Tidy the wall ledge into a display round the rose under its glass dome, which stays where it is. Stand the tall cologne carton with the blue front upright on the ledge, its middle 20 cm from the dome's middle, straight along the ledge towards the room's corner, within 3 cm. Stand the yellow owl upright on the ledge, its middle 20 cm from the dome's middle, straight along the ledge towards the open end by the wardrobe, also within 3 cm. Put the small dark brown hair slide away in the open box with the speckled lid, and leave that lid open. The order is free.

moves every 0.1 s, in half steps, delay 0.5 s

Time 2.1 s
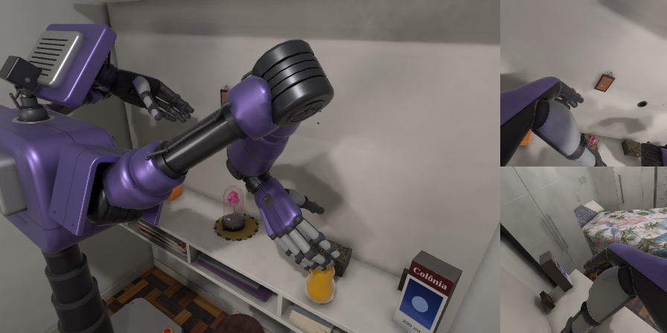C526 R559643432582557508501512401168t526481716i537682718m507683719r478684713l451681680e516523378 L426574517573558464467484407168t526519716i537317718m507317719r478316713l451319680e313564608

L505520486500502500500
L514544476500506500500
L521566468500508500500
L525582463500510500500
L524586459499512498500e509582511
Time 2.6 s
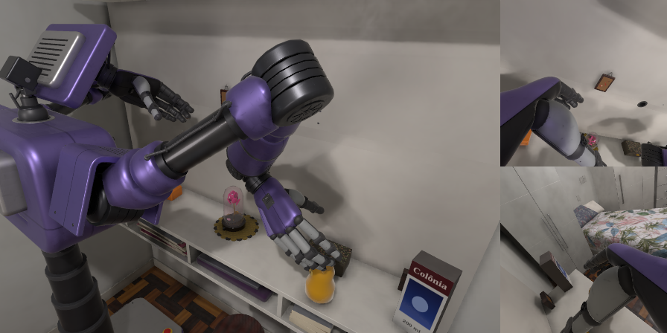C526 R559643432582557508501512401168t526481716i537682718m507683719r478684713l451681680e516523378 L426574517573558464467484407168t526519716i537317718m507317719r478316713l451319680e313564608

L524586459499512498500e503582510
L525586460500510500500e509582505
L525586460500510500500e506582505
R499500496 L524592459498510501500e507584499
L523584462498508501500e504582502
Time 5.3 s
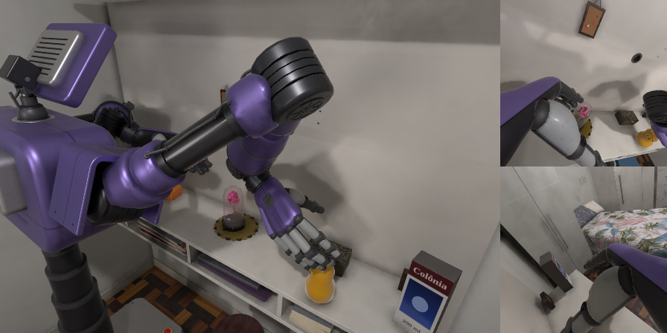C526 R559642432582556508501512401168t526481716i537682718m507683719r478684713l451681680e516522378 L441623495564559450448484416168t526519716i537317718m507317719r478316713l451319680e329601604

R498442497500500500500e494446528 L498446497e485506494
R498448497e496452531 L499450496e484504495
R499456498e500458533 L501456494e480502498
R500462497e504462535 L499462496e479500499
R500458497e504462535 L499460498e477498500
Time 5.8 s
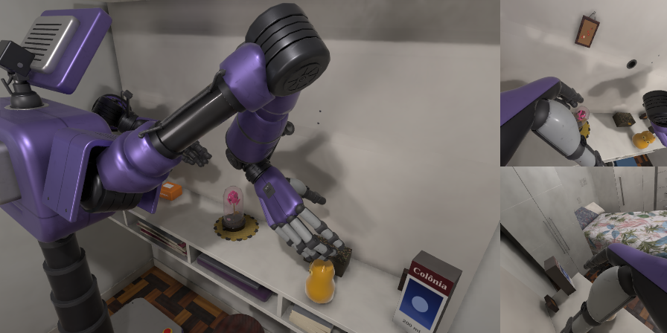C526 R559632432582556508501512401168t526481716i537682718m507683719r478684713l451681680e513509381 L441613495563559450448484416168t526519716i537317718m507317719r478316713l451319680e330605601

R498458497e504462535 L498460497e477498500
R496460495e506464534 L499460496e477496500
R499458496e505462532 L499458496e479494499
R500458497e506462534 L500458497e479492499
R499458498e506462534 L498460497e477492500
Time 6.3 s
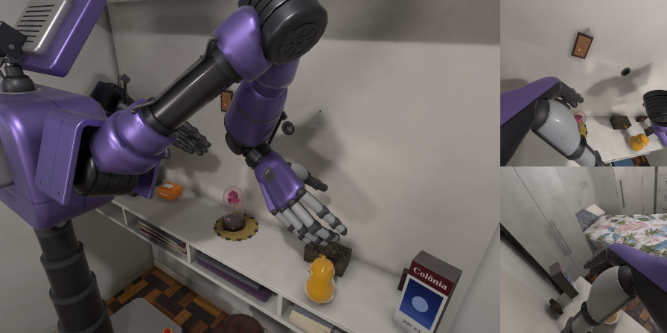C526 R559620432582556508501512401168t526481716i537682718m507683719r478684713l451681680e510495381 L441601495563559450448484416168t526519716i537317718m507317719r478316713l451319680e331602597

R498456497e505462532 L498458497e479492499
R498456497e505462532 L499456496e480492498
R499458496e506462534 L499458496e479490499
R499458496e507462535 L499460496e477490500
R499454498e506460534 L499456496e479488499
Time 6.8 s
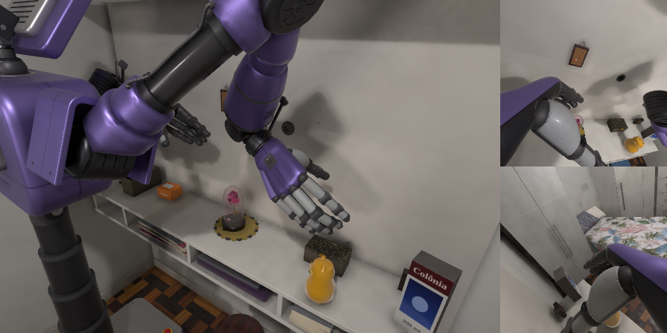C526 R559608432582556508501512401168t526481716i537682718m507683719r478684713l451681680e509481383 L441589495563559450448484416168t526519716i537317718m507317719r478316713l451319680e331596594

R499452498e503458533 L498452497e480488498
R498454497e504462535 L498456497e480490498
R499458496e507464535 L499460496e479490499
R500458497e507464535 L499458496e479488499
R500456497e506462534 L499456496e480488498
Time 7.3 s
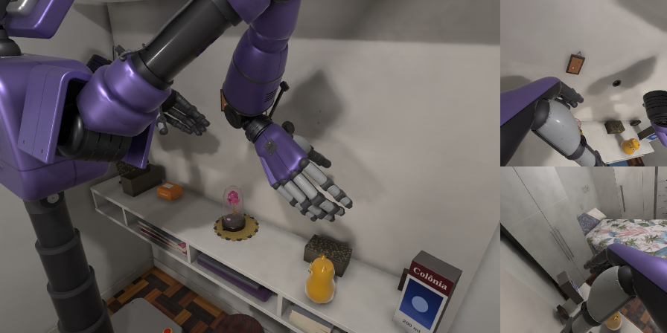C526 R559598432582556508502512401168t526481716i537682718m507683719r478684713l451681680e508471383 L441579495563559450448484416168t526519716i537317718m507317719r478316713l451319680e332591592

R498454497e506462534 L499456496e480490498
R498454497e507462535 L499456496e480490498
R498454497e507462535 L498456497e482490496
R498458497e507464535 L498458497e479490496
R498458497e508464537 L499458496e479492496
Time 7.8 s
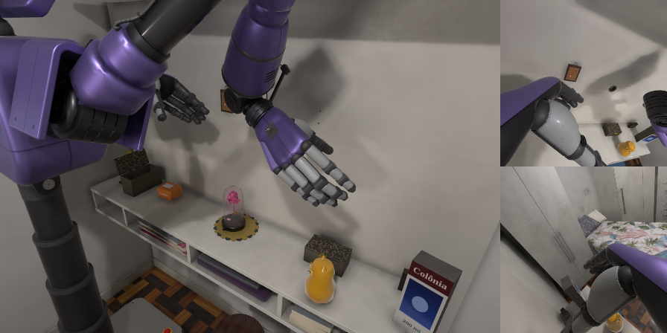C526 R559586432582556508501512401168t526481716i537682718m507683719r478684713l451681680e507459384 L441567495563559450448484416168t526519716i537317718m507317719r478316713l451319680e332585589

R499454496e505462536 L499454496e482492494
R500454497e504460535 L499454496e484492492
R499456496e505464536 L499458496e483494491
R498458497e507464538 L498462494e481500489
R498464497e509468541 L499464496e479504489
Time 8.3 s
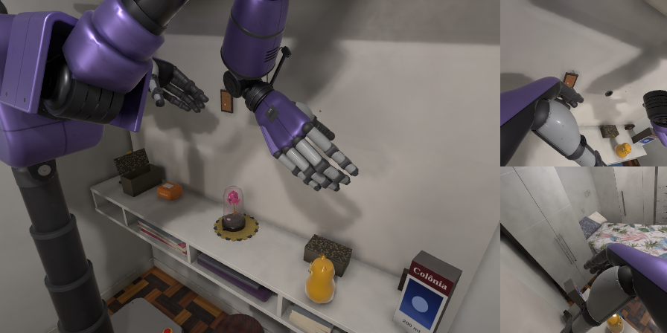C526 R559574432582556508501512401168t526481716i537682718m507683719r478684713l451681680e506444385 L441555495563559450448484416168t526519716i537317718m507317719r478316713l451319680e334578585

R498470497e513472543 L498470497e475508487
R499478496e512482541 L499480496e477516487
R500486497e508492537 L498488494e482526486
Re506504534 Le484530489
L499496496
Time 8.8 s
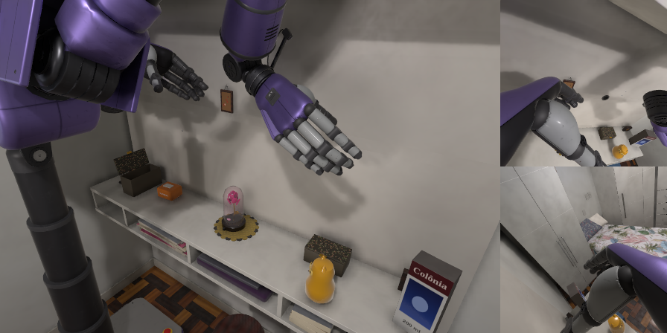C526 R559564432582556508502512401168t526481716i537682718m507683719r478684713l451681680e505434386 L441545495563559449448484416168t526519716i537317718m507317719r478316713l451319680e335574580

hold
hold
hold
hold
Li498500500m500517500r500506501
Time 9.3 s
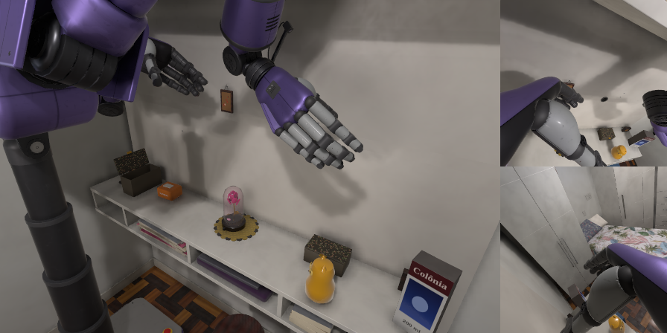C526 R559561432582557508501512401168t526481716i537682718m507683719r478684713l451681680e505428388 L441542495563559450448484416168t526519716i537317718m507317719r478316713l451319680e335576575

Li494500500m500559486r499540498l502522509
Li491500499m502594448r502599464l508574505
Li492500499m503581420r504602421l513608465
Lm504543436r504563415l509583421
Ll505534424
Lm501503488r501501484l501503464
Lm500500492r501500496l500497491
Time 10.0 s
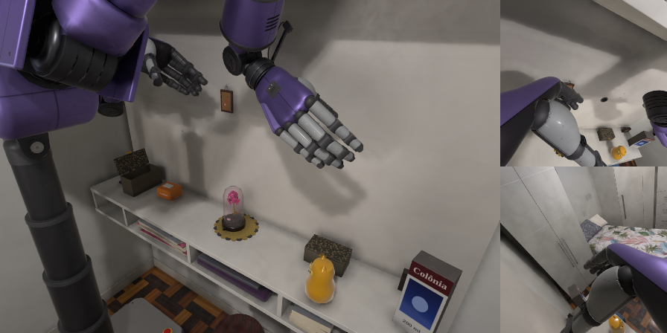C526 R559560432582556508501512401168t526481716i537682718m507683719r478684713l451681680e505428388 L441541495564558450448484416153t526519716i533318718m507360712r477344713l452333687e335576574

Lr501500496l500499495
hold
Lr500500496
Lr500500497
Lr500499497
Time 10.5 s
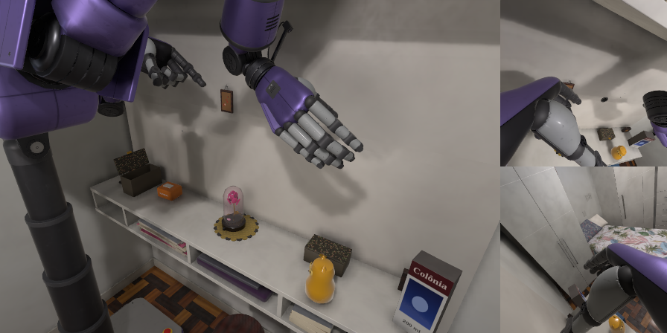C526 R559560432582556508501512401168t526481716i537682718m507683719r478684713l451681680e505428388 L441541495564559450448484416121t526519716i526318717m511424634r482431623l463433609e336576574

hold
hold
hold
hold
hold
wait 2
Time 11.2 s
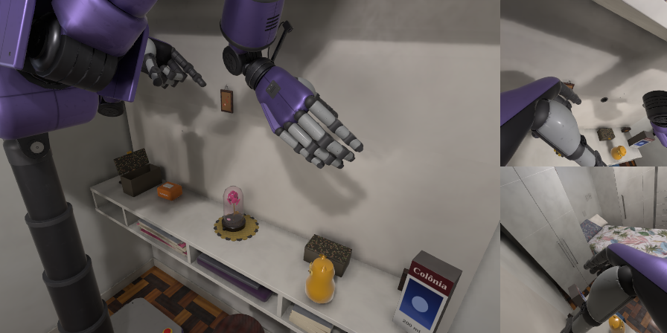C526 R559560432582556508501512401168t526481716i537682718m507683719r478684713l451681680e505428388 L441541495564558450448484416122t526519716i526318717m511424630r483430616l462432604e335576574

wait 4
L502496499495506494500t500494501i500514502e447516529
L507494502486512485500t500488501i500519502
L505508509477516480500t500487501i500517501e380584518
L499526511467516477500t500487500i500512500e351616497
L497538510463512475500t500487500i500512500e337622483
L494550505461504479500t500487500i500513500e341600482
L490564503461496485500t500487500i500513500e354586472
L488570501460492488500t500488500i500512500e367590446
L488572501461488492500t500488500i500512500
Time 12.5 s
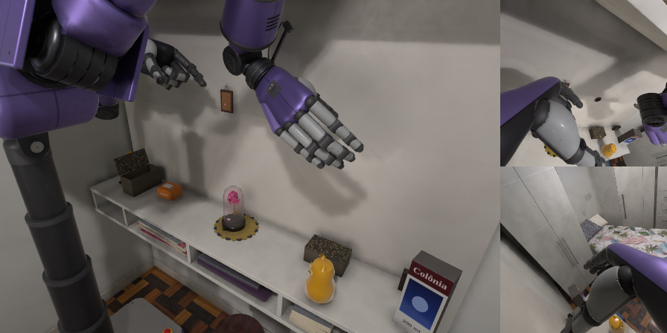C526 R559560432582557508502512401168t526481716i537682718m507683719r478684713l451681680e505428388 L443541495563550441441481421101t527507717i526337719m511424630r483430616l462432604e325583577

L486574505464484495500t500489500i500512500
L485576504465482497500t500489500i500512500
L484578505468478497500t500489500i500511500e411566399
L479578509472476499500t500490500i500505500e418556394
L474578512476474501500t500490500i500504500e424548389
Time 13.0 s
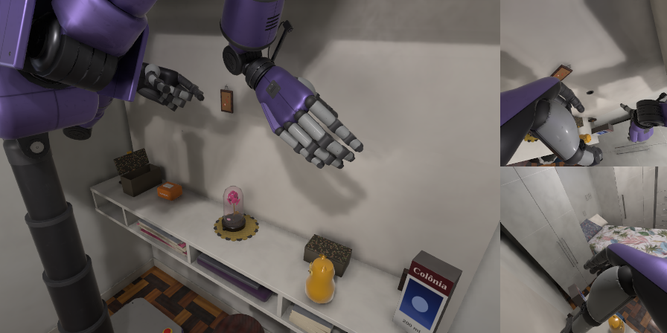C526 R559560432582557508502512401168t526481716i537682718m507683719r478684713l451681680e505428388 L443553496565518426433467433071t527487718i526356719m511424630r483430616l462432604e291607570

L471576512477472503500t500502500i500501500e429540386
L465576514481472505500t500495499i500510498m500500497r500499497l501499498
L459576516484470505500t499497500i499501500m500499500r500500499l501500500
L455578520485470507500t500490499i500506499m500500499r500500499l501500500
L448578521488468507500t500497501i500497501m500500502r500500501l500500501e440508377
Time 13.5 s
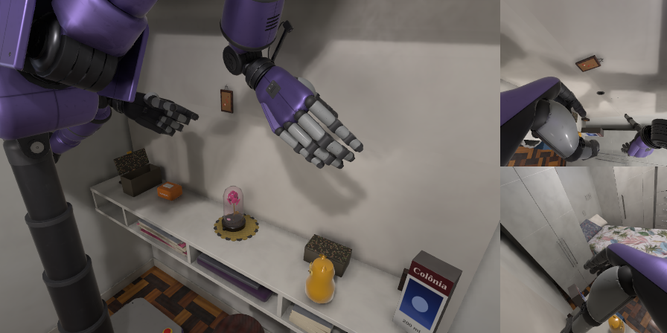C526 R559560432582557508501512401168t526481716i537682718m507683719r478684713l451681680e505428388 L440571500576494435441449437045t527470718i527373719m511424630r483430616l462432604e266627543

L442576523493468508500l500500501e443498377
L434576523497466510500i499497501e445490373
L428574525499466511500
L420576527501466514500
L412576530505466516500e458468378
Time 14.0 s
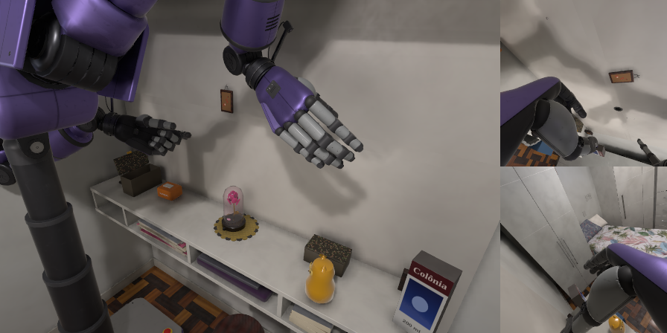C526 R559560432582557508501512401168t526481716i537682718m507683719r478684713l451681680e505428388 L431590506589488456459437434036t526462717i527377719m511424629r483430615l463432603e244634510

L405574531509468518500e463464387
L403570532510468520500e470462394
L402568533512470521500e481462401
L402564533513470523500e484464424
L401562532514472525500e489470443
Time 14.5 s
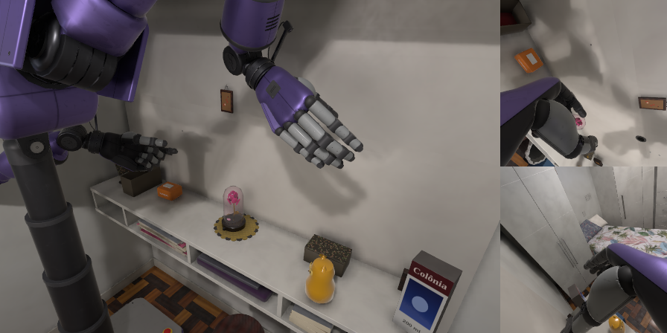C526 R559560432582556508501512401168t526481716i537682718m507683719r478684713l451681680e505428389 L414611516598496482483434427036t526462718i526374720m511424630r483430616l463432604e223629476

L399556533515474526500e497472444
L397556537514474527500e504476446
L397554537515474529500e509480453
L398554539515476529500e514486459
L400552540515478529500e509496483
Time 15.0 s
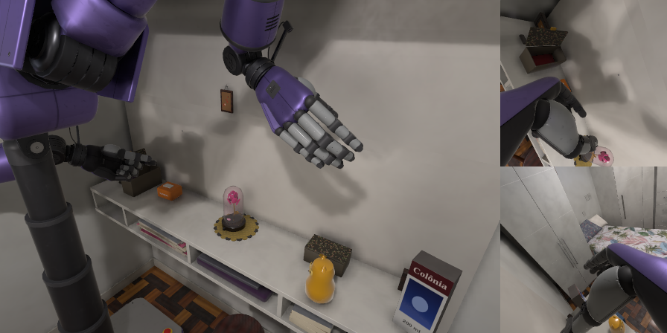C526 R559560432582557508501512401168t526481716i537682718m507683719r478684713l451681680e505428389 L389630527599515506513443419036t526462718i526374720m511424630r483430616l463432604e208615450

L399552543513476530500e508508501
L400552545512476529500e506516518
L403552548512478529500e515522516
L405554551511478530500e526524508
L408556554507476528500e540530502
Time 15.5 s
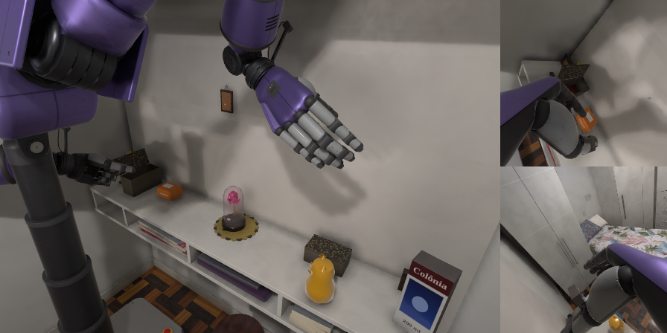C526 R559560432582556508501512401168t526481716i537682718m507683719r478684713l451681680e505428388 L359647540588538529543464417036t526462718i526374720m511424630r483430616l463432604e199602435

L412560556504476528500e546538504
L423558555501478524500e550544509
L437550549500480520500e543550530
L455538537499482516500e540546532
L473524521e540538522
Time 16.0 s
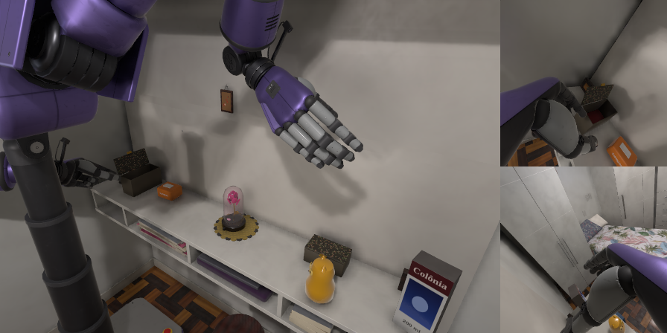C526 R559560432582557508501512401168t526481716i537682718m507683719r478684713l451681680e505428388 L335661552572552546561485422036t526462718i526374720m511424630r483430616l463432604e196600436

L487512510499492506500e535530513
Le530526509
hold
hold
hold
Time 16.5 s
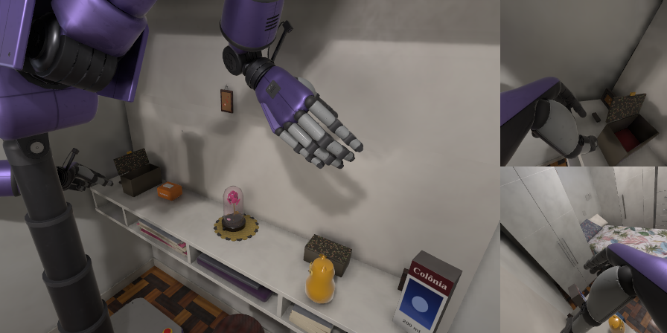C526 R559560432582557508501512401168t526481716i537682718m507683719r478684713l451681680e505428388 L316675566553562557574498433036t526462718i526374720m511424630r483429616l463432604e200605439

hold
L498504507504500505500
L496508518509502508500
L496512524518504514500
L494512525525504519500
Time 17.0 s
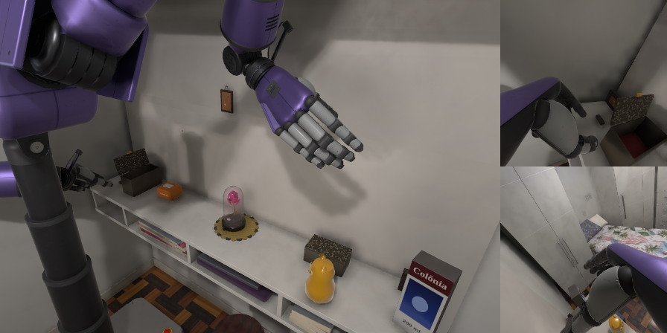C526 R559560432582556508501512401168t526481716i537682718m507683719r478684713l451681680e505428388 L314677568550564559576500435036t526462718i526374720m511424630r483429616l463432604e202607439

L492508539520504520500
L490502556508500514500
L489506567487496503500e527538550
L492512565471494492500
L498520560466496489500
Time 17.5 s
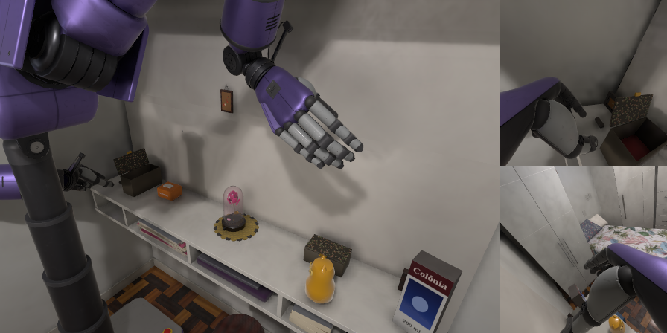C526 R559560432582556508501512401168t526481716i537682718m507683719r478684713l451681680e505428388 L313679573546562564574512434036t527462718i526374720m511424630r483429616l463432604e205610442

L504524550471496489500
L506520534482496494500
L505514516492498499500e529528541
L502506503
L499502498
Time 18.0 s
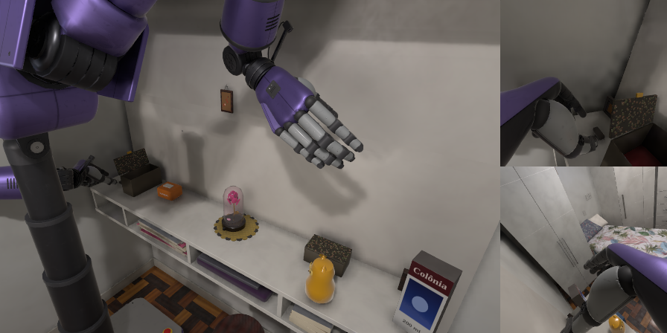C526 R559560432582556508502512401168t526481716i537682718m507683719r478684713l451681680e505428388 L311682587542566562575514435036t527462718i526374720m511424630r483429616l463432604e207615450

hold
hold
L501504502
L506512508
L512522519500502500500
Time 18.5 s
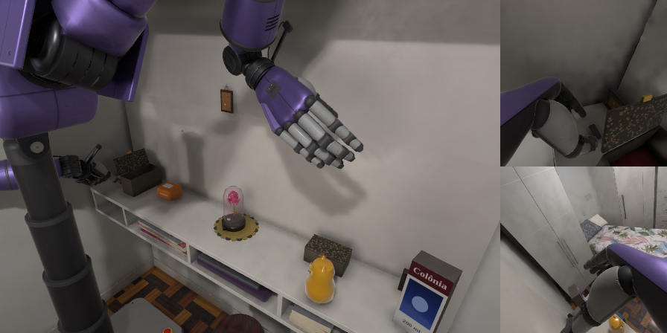C526 R559560432582556508501512401168t526481716i537682718m507683719r478684713l451681680e505428388 L313687595545572553576500435036t527462718i526374720m511424630r483429616l463432604e210619457

L518530526500504500500
L517530525500504500500e527526548
L512524519e524522544
L507514509e521518534
L502508503e520516525
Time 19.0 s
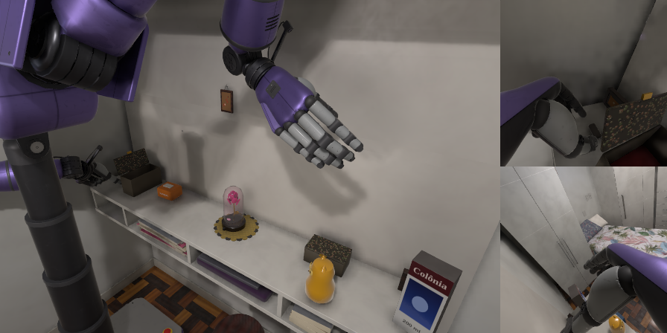C526 R559560432582556508501512401168t526481716i537682718m507683719r478684713l451681680e505428388 L314688595545572553576500435036t527462718i526374720m511424630r483429616l463432604e212620458

Lt498500500e519514521
Lt498493500i500506500
L502508499
Lt498492500i500506500
Lt498492499i500507499
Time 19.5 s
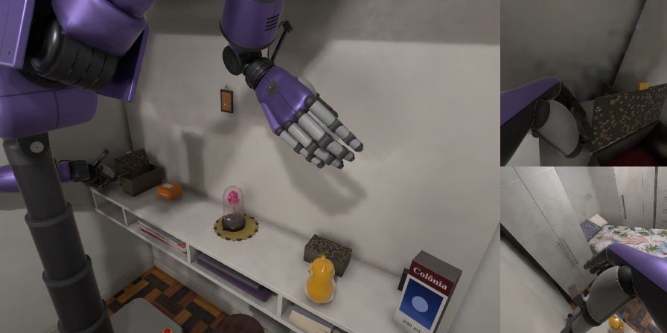C526 R559560432582556508501512401168t526481716i537682718m507683719r478684713l451681680e505428388 L318695601546572552575500434036t528461718i526374720m511424630r483429616l463432604e215623464

Lt498493499i500507499
Lt498493499
Lt498495499i500504499m500500499r499500499l500500499
L498508497t498492498i500508498m500500495r499499495l500499496
Lt499489497i501511497m500501494r500500495l501499495
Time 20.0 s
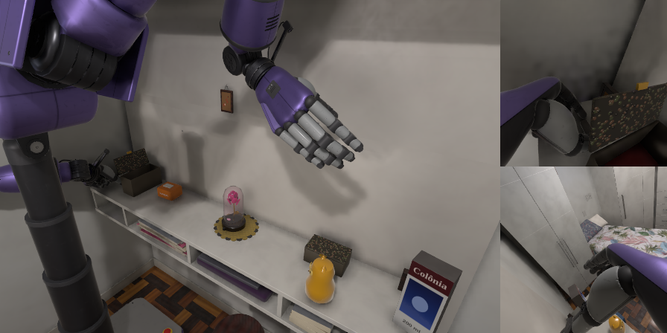C526 R559560432582556508501512401168t526481716i537682718m507683719r478684713l451681680e505428388 L318695602546572552575500434029t528456718i527378720m511424630r483429616l463432604e215623464

Lt498489497m500500494r500500495l502499496
Lm500500494r500499495l501499496
Lm500500494r500499495l501499496
Li500509499m500500495r500499495l501499496
Lm500500495r500499495l500499496
Lm500500495r499499495l500499496
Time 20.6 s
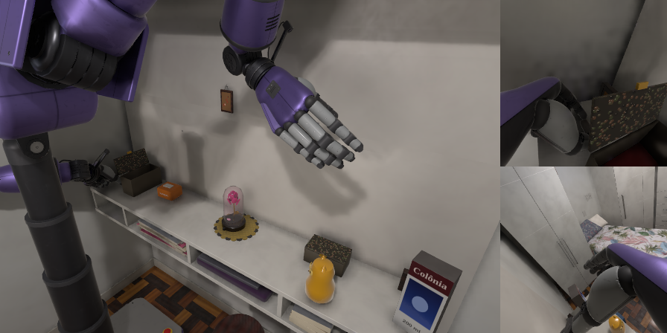C526 R559560432582556508501512401168t526481716i537682718m507683719r478684713l451681680e505428388 L318695602546572552575500434024t529453718i527381719m511424625r483429611l463431600e215623464

L498504497t499489498m500499495r499499495l500499496
L498502497
L496498495i501509498m500498497r500498497l500499497
L494494492500502500500
L488486484
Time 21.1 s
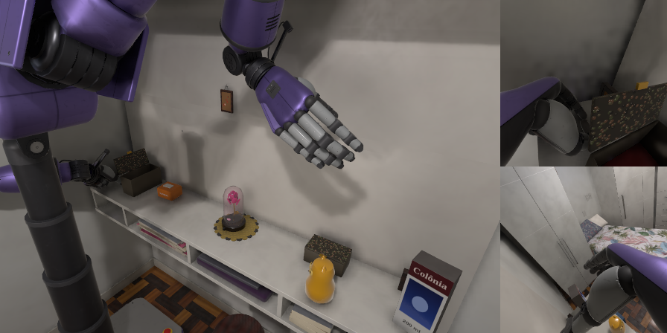C526 R559560432582556508501512401168t526481716i537682718m507683719r478684713l451681680e505428388 L318695602546572552575500434024t528453718i527382719m511424617r483429604l463429594e215623464

L483474472506500501500i501510498m500499499r499498499
L483466455514500505500
L485460435523504510500e495488461
L492458428529506515500e496488462
L498464433532506518500e505492471
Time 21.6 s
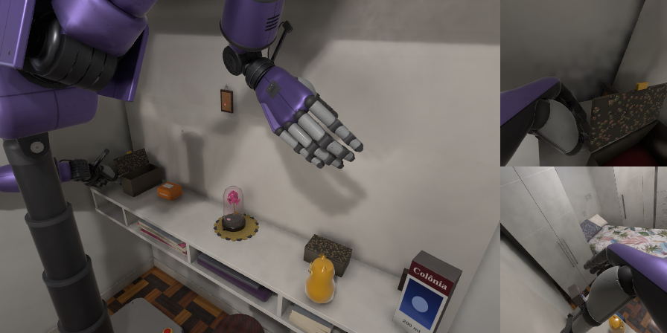C526 R559560432582556508501512401168t526481716i537682718m507683719r478684713l451681680e505428388 L318694601546572552575500433025t527453718i526381720m511422611r483427599l462427589e215623464

L507468441532508521500e512498483
L512472447528510523500e512504496
L513474452526510523500
L513476455524510524500
L513478462521510527500
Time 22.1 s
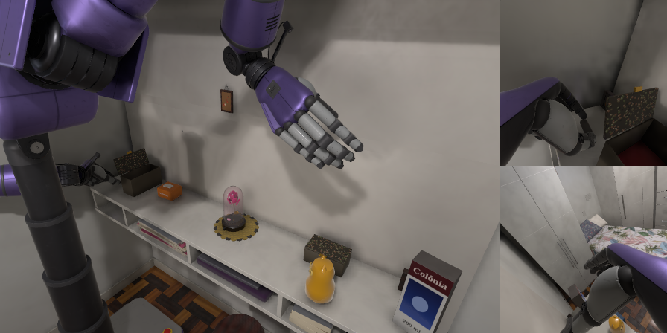C526 R559560432582556508501512401168t526481716i537682718m507683719r478684713l451681680e505428388 L314685589542568560572516432025t527453718i526381720m511421610r482425598l461427589e209617453

L514478466521510530500t502490498
L517478469519510531500
L518478471516510531500
L519476475515508532500
L520478480511508534500
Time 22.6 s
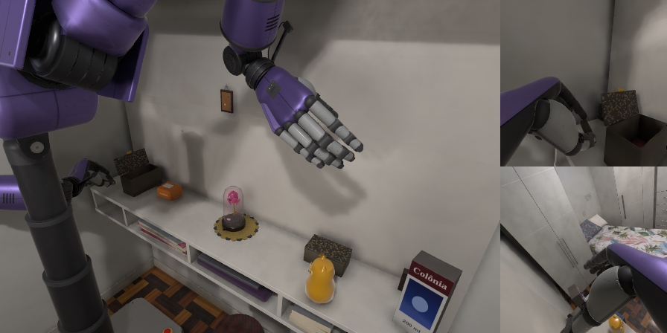C526 R559560432582556508501512401168t526481716i537682718m507683719r478684713l451681680e505428388 L316676576532560573558548435025t527453718i526381720m511421610r482425598l461427589e208614447

L521478481509508534500
L521478484509508534500
L521478488509508534500e510516523
L523478490506508534500e503520546
L524478494501508534500e505518539
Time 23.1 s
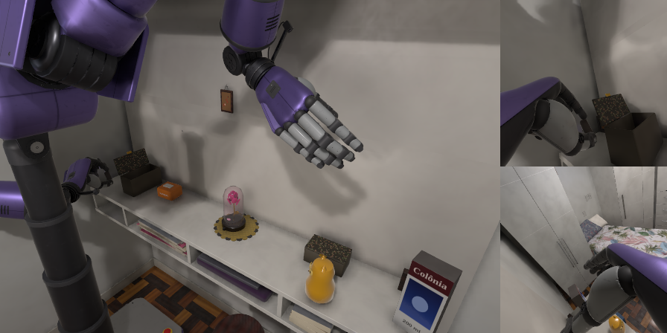C526 R559560432582556508501512401168t526481716i537682718m507683719r478684713l451681680e505428388 L319669569520556580534573441025t527453718i526381720m511421610r482425598l461427589e209614447

L524480499500508536500e515514516
L525480503500508536500
L528478506496510534500e522514508
L529480511493510533500e513522536
L529480515492510532500e516524541
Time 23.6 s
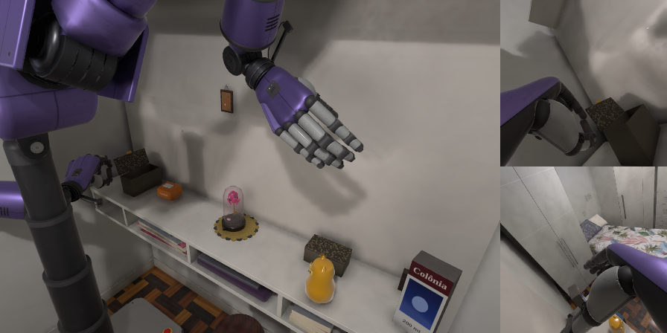C526 R559560432582556508501512401168t526481716i537682718m507683719r478684713l451681680e505428388 L325663566503555583501583445025t527453718i526381720m511421610r482425598l461427589e209616449

L530484522489512531500e528524526
L535484526485512529500e530528542
L536484530482514526500e531536562
L538486539478516524500e537538567
L538492546475516520500e544542580
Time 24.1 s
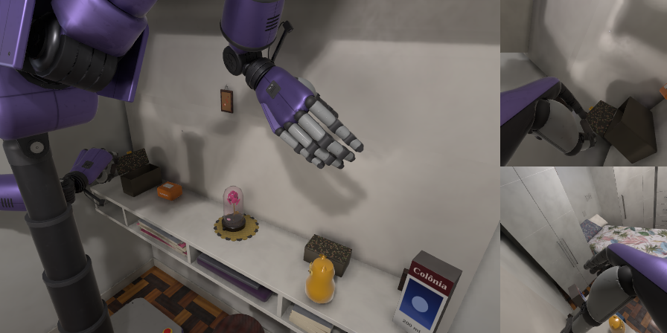C526 R559560432582556508501512401168t526481716i537682718m507683719r478684713l451681680e505428388 L331659567490558581472576442025t527453718i526381720m511421610r482425598l461427589e212617450

R498496497 L542492551473516514500e548542607
L544500557469516509500e553542616
L543508565465514504500e562538616
L540518565465512497500e563532610
L536530563468508492500e553522603
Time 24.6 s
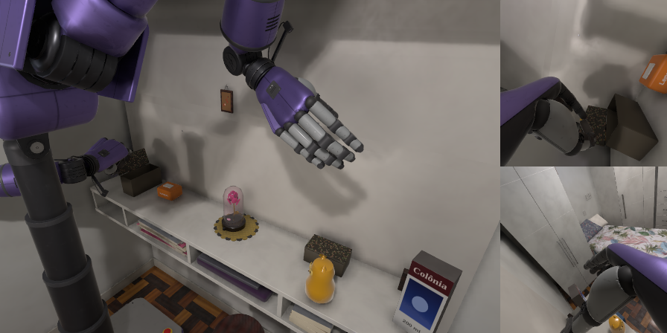C526 R559561432582556508502512401168t526481716i537682718m507683719r478684713l451681680e505428388 L339656575478565573446554435025t527453718i526381720m511421610r482425598l461427589e218623458

L524532547477506490500e537514580
L511526527488502491500e518506546
L502516506
hold
hold
